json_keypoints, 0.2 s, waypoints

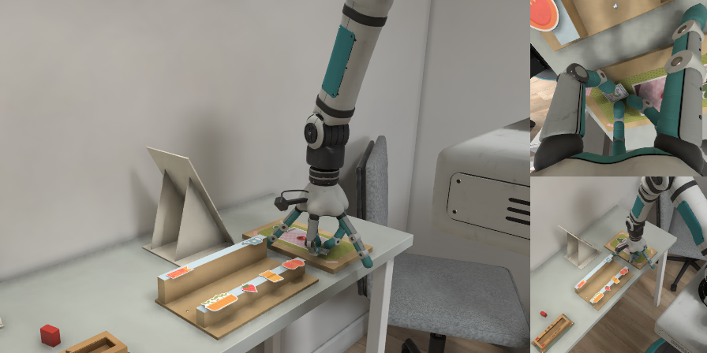R 538 -146 19, 0 0 -100, 30 -95 0, 25, tips 0 -21 133, 106 -35 135, 12 17 133, -11 16 132, -109 -35 132. Base. Camera -10 630 451, 65 -71 -28, -74 -68 2
{"arm": {"points": [537.4, -145.6, 138.7, 530.9, -124.3, 18.7, 544.3, -166.9, 18.7], "thumb": [0.0, -21.3, 132.8], "index": [106.1, -34.9, 135.1], "middle": [11.7, 16.8, 132.9], "ring": [-10.8, 16.0, 132.3], "little": [-108.9, -35.0, 132.5]}, "base": [0.0, 0.0, 0.000]}

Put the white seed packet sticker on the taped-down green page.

{"arm": {"points": [538.3, -145.5, 136.8, 532.1, -125.1, 16.8, 544.6, -165.9, 16.8], "thumb": [0.0, -20.2, 131.9], "index": [110.1, -36.3, 131.2], "middle": [11.0, 16.0, 132.7], "ring": [-10.7, 15.0, 131.9], "little": [-108.2, -35.1, 132.9]}, "base": [0.0, -0.1, 0.000]}
